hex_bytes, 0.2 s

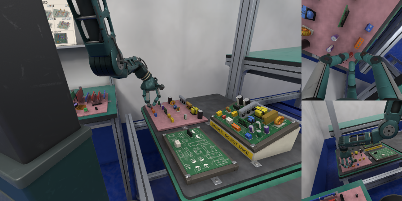R -22 343 736, 0 100 0, -97 0 -25, 18, tips 0 -17 152, 15 9 152, -15 9 152. Base. Camera 334, -3 40 92, 100 6 0

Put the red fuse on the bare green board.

7FF7FF80D8008007F2E08800800800800800800800800800800800800
